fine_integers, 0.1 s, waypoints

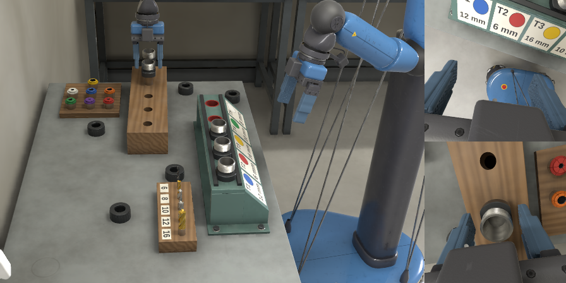R 645 -222 143, 3 17 -98, 98 -17 0, 58. L 381 269 243, 28 5 -96, 0 -100 -5, 94. Base. Camera 886 1424 947, -22 -81 -54, -97 24 4
64478,-22238,14275,-23134,-19408,-1976,5782,38119,26884,24315,-30609,51,-4389,9400,0,0,0

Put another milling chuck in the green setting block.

64389,-22213,12756,-23074,-19509,-1987,5782,38072,26874,24281,-30675,36,-4345,9400,-20,-58,-6
